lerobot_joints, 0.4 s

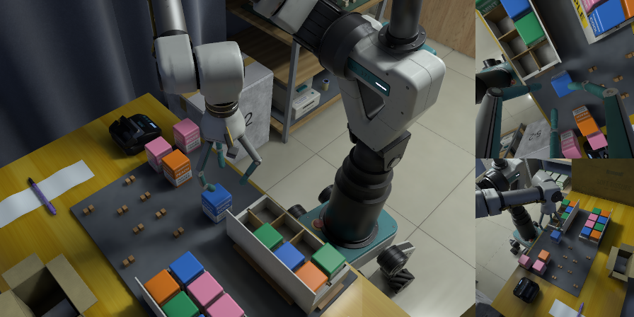R joints 143 33 -121 117 -62 72 -61, 439 -58 134, 0 0 -100, 66 -75 0, 62, tips 0 -37 199, 33 18 199, -33 18 200. Torso joints 185. Base. Camera 708 423 822, -35 -56 -75, -84 54 -1
{"j1.pos": 143.1, "j2.pos": 33.0, "j3.pos": -120.7, "j4.pos": 116.9, "j5.pos": -62.0, "j6.pos": 71.6, "j7.pos": -61.2, "grip.pos": 36, "thumb_x.pos": 0.0, "thumb_y.pos": -37.1, "thumb_z.pos": 199.3, "index_x.pos": 32.7, "index_y.pos": 18.4, "index_z.pos": 199.3, "middle_x.pos": -32.9, "middle_y.pos": 18.4, "middle_z.pos": 199.6, "t1.pos": 185.4, "forward.pos": 0.0, "left.pos": 0.0, "turn_left.pos": 0.0}

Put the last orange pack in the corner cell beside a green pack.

{"j1.pos": 144.7, "j2.pos": 45.1, "j3.pos": -124.6, "j4.pos": 115.3, "j5.pos": -65.2, "j6.pos": 76.7, "j7.pos": -51.9, "grip.pos": 35, "thumb_x.pos": 0.0, "thumb_y.pos": -37.4, "thumb_z.pos": 199.3, "index_x.pos": 32.4, "index_y.pos": 18.4, "index_z.pos": 199.3, "middle_x.pos": -32.3, "middle_y.pos": 17.8, "middle_z.pos": 199.6, "t1.pos": 185.2, "forward.pos": 0.1, "left.pos": 0.0, "turn_left.pos": 0.0}
